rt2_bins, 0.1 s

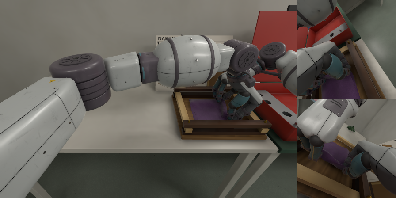R 812 -337 49, 1 21 -98, 2 98 21, 0, tips 22 45 154, 30 65 154, 6 62 155. L 686 -336 48, 0 21 -98, -8 97 21, 0, tips 22 -47 152, 29 -60 153, 6 -61 154. Base. Head 0 35. Camera 269 0 432, 81 0 -58, 0 -100 0

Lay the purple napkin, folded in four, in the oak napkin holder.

0 128 128 129 128 128 128 255 127 123 129 128 133 129 128 133 129 128 128 128 128 128 128 255 128 133 129 128 123 130 127 123 129 128 128 128 128 128
